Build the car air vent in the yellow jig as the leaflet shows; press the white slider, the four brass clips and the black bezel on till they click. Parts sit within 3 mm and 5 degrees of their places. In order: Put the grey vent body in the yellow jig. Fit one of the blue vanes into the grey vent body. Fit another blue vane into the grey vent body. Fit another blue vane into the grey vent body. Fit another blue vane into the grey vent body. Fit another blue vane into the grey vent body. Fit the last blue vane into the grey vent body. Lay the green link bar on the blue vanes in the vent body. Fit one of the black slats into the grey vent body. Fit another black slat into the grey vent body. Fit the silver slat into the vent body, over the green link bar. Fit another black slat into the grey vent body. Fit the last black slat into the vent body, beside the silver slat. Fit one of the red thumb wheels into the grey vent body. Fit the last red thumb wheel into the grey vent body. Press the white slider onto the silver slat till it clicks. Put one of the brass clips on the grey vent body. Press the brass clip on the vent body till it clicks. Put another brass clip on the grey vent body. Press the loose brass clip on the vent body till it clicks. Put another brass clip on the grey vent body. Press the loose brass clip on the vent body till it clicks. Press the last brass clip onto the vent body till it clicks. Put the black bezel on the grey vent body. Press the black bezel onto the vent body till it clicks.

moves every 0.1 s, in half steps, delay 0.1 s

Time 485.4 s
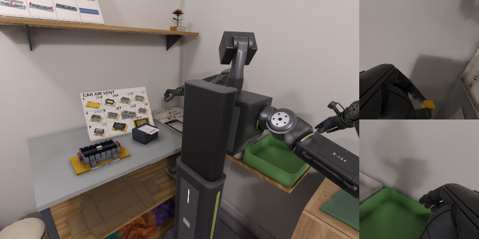C524 R651585424459585533565502576080t513490603i518589604m503590605r489590602l476588586e631585331 L476602573438578493559541431002t513472604i513451605m505463557r492465551l482466545e578547531

R498448500e500446500 L498448500e502448500
R498446498e500446500 L498446500e500448500
R498448498e500448500 L498450498e500450500
R498450498e500450500 L498450498e502452500
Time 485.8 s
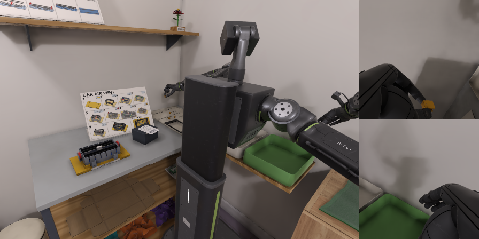C524 R651576424459585533565502576080t513490603i518589604m503590605r489590602l476588586e630576331 L476593573438578493559541431002t513472604i513451605m505463557r492465551l482466545e578538531

R498456500e498450500 L498456498e502456502
R498466500e494458498 L498466500e502466502
hold
hold
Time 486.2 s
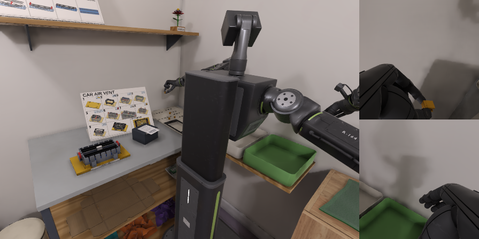C524 R651571424459585533565502576080t513490603i518589604m503590605r489590602l476588586e630570330 L476587573438578493559541431002t513472604i513451605m505463557r492465551l482466545e578533531

hold
hold
B500500502
B497498512
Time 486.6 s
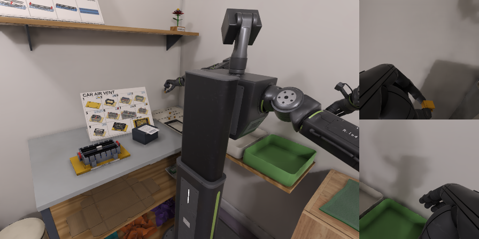C524 R651570424459585533565502576080t513490603i518589604m503590605r489590602l476588586e630569330 L476587573438578493559541431002t513472604i513451605m505463557r492465551l482466545e578532531

B494496527
B491493543
B488491555
B486489563
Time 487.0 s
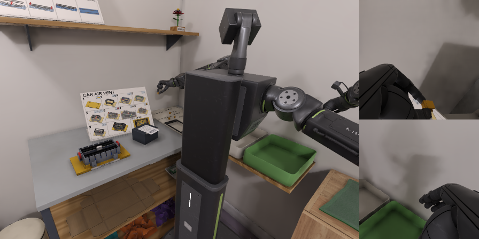C524 R650570431456585529557502582080t513490603i518589604m503590605r489590602l476588586e636569334 L461587562439578486566541437002t513472604i513451605m505463557r492465551l482466545e569532530

B485489566
B486490564
B488491557
B490492545
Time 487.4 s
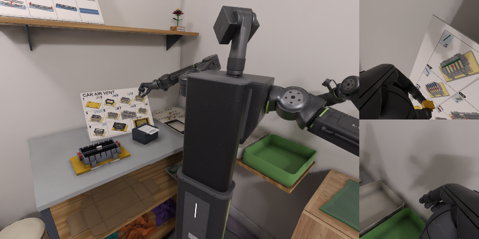C524 R644570444451585519538502592080t513490603i518589604m503590605r489590602l476588586e653569349 L432587532443578474578541452002t513472604i513451605m505463557r492465551l482466545e542532524

B493495530
B497498514
hold
hold
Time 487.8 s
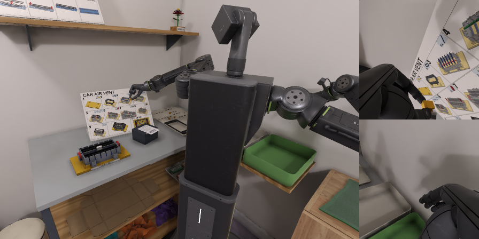C524 R643570448450585516533502594080t513490603i518589604m503590605r489590602l476588586e657569353 L426587523445578471580541457002t513472604i513451605m505463557r492465551l482466545e536532521

hold
hold
hold
hold
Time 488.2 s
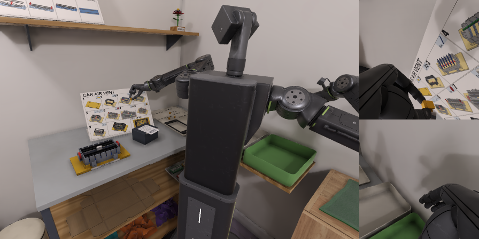C524 R643570448450585516533502594080t513490603i518589604m503590605r489590602l476588586e656569352 L426587524445578471580541457002t513472604i513451605m505463557r492465551l482466545e536532521

hold
L487510484501492498500
L475520466500482494500
L458532444500472489500
L446542430502464486500
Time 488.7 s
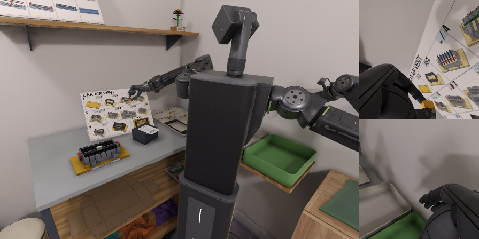C524 R643570448450585516533502594080t513490603i518589604m503590605r489590602l476588586e656569352 L424589520448579468584539462002t513472604i513451605m505463557r492465551l482466545e531532523

L441546422502460486500
L440548419502458486500
L441548417502458486500
L439548417502456484500l500501501
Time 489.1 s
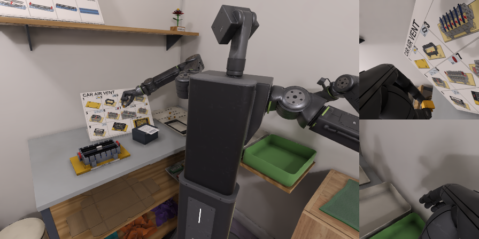C524 R643570448450585516533502594080t513490603i518589604m503590605r489590602l476588586e656569352 L416596509461583459592533480002t513472604i513451605m505463557r492465551l482466545e520533526

L440548415502456484500t501493498i501506498
L440546415502458484500i501507498m500500499r500500499l500500499
L440546415502458486500t501492498i501508498m500500498
L438546414502458484500r500500498e384524483
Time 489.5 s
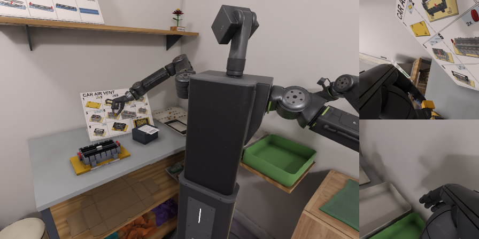C524 R643570448450585516533502594080t513490603i518589604m503590605r489590602l476588586e656569352 L407604495481586452597524505002t513472604i514451605m505463557r492465551l482466546e501534527

L437548411502458484500e380526472
L436548409502460484500m500499499e377528462
L437548407503460482500e375528451
L437546407505460483500
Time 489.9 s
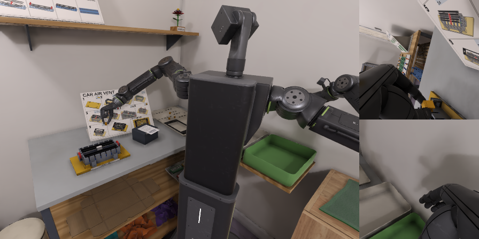C524 R643570448450585516533502594080t513490603i518589604m503590605r489590602l476588586e657569353 L397613480502587451595514529002t513472604i513451606m505463555r492465549l482466544e480538523

L436548404505458483500
L437548407504458484500
L441546411503462486500
L448544420503470488500
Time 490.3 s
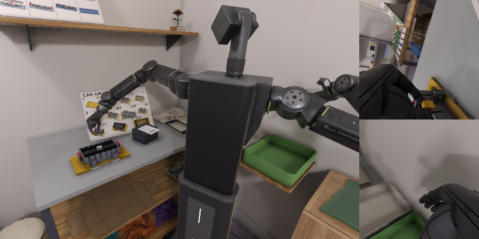C524 R643570448450585516533502594080t513490603i518589604m503590605r489590602l476588586e657569353 L386621465523587456586504552002t513472604i513451606m505462554r492465549l482466544e459544511

L459540438503480493500
L471534454
L483522473
hold
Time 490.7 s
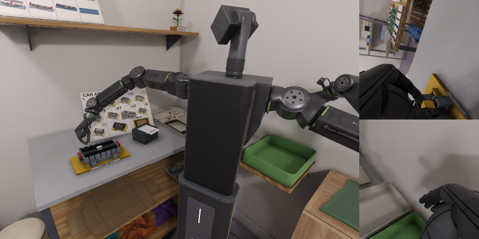C524 R642570448450585516533502594080t513490603i518589604m503590605r489590602l476588586e657569353 L379628454534586461577498563002t513472604i513451606m505462554r492465549l482466544e446551498

Lt500495499i501506498
Li501505498m500501501r500500501
Lm500501502l500500501
hold
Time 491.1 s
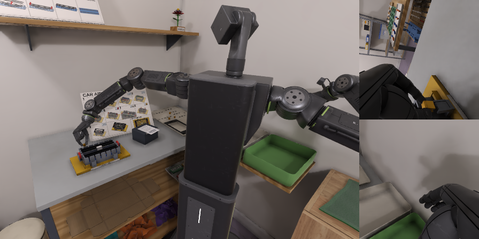C524 R642570448450585516533502594080t513490603i518589604m503590605r489590602l476588586e657569353 L378630452534586461577498563003t513472605i514452605m505463555r492465549l482466544e444551496

Li500504499r500500501
L503498499
L504498500
hold
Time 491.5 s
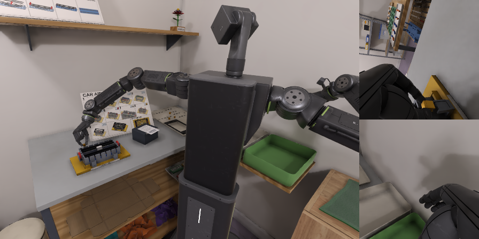C524 R642570448450585516533502594080t513490603i518589604m503590605r489590602l476588586e657569353 L378630452533586461577498563002t513472605i513451606m505463556r492465550l482466545e445551496

hold
hold
hold
L503502499
L503504499
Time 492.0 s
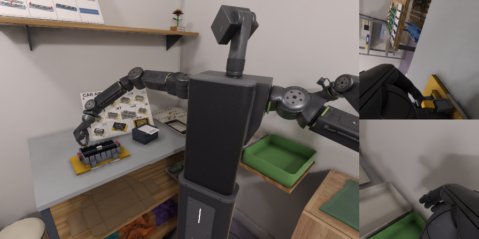C524 R642570448450585516533502594080t513490603i518589604m503590605r489590602l476588586e657569353 L378630452533586461577498563002t513472605i513451606m505463556r492465550l482466545e445551496

L503506499
L501508498
L499506497
L498504495499500502500
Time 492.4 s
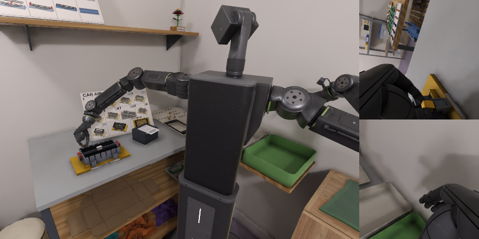C524 R642570448450585516533502594080t513490603i518589604m503590605r489590602l476588586e657569353 L379631452533586461577498563002t513472605i513451606m505463556r492465550l482466545e444551496

L499504497494500508500
L504506502488500514500
L507506505483500519500
L507506505483500521500
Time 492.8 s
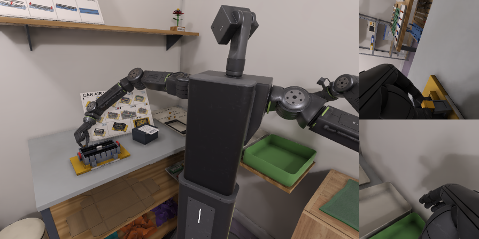C524 R642570448450585516533502594080t513490603i518589604m503590605r489590602l476588586e657569353 L378632452529586458577505563002t512472605i513451606m505463556r492465550l482466545e445552496

L506504502487502516500
hold
hold
hold
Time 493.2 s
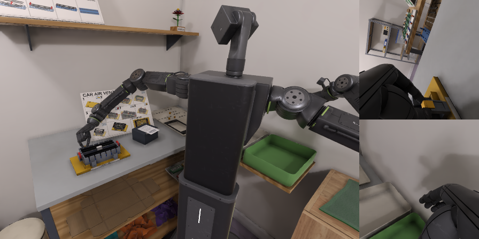C524 R642570448450585516533502594080t513490603i518589604m503590605r489590602l476588586e657569353 L379633453522585452577516562002t513472605i513451606m505463556r492465550l482466545e447554499

hold
Lt500497499i501504499m500500501
Lt500499500i500501500m500500501
Lt500501500i500499500m500500499
Lt500501500i500499500m500500499
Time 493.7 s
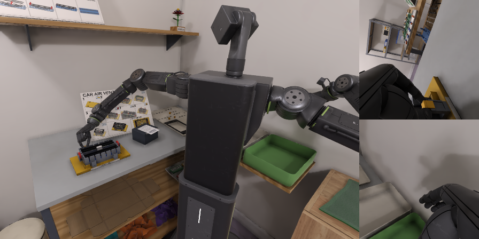C524 R642570448450585516533502594080t513490603i518589604m503590605r489590602l476588586e657569353 L379633453521585451577516562003t512472605i513450606m505463557r492465550l482466545e447554499

Lt500502500i500498500
Lt500503500i499497500
Lt500505500i499494500m500500501r500500501l500500501
Lt500503500i499496500m500501503r500500502
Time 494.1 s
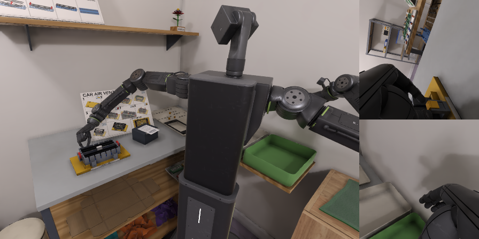C524 R642570448450585516533502594080t513490603i518589604m503590605r489590602l476588586e657569353 L379633452521585451577516562008t512475605i513447606m505463556r492465551l482466545e447554499

Lm500500504r500500502l500500501
Lm500500504l500500501
Lm500499503r500500502l500500501
Lm500500502l500500501
